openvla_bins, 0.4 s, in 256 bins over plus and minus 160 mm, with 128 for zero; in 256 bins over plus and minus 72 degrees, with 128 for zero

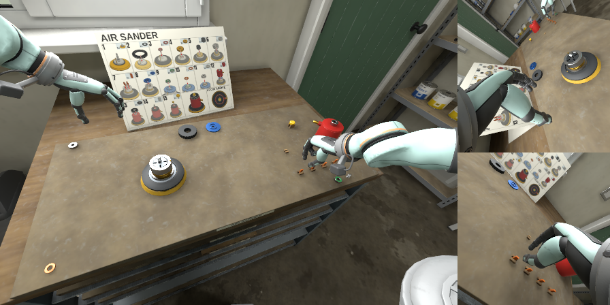R 226 22 542, -11 61 79, -34 -77 54, 5, tips 12 26 104, 13 51 105, 5 37 62. L -309 -90 467, -8 67 74, -86 33 -39, 62, tips 12 -2 105, 20 -76 105, 5 -77 106. Base. Head -21 36. Camera 477, 8 -67 -74

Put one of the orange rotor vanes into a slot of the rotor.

126 144 145 128 128 128 17 128 128 128 128 128 128 128 128 128 128 128 128 128 128 128 197 128 128 128 128 128 128 128 128 128 128 128 128 128 128
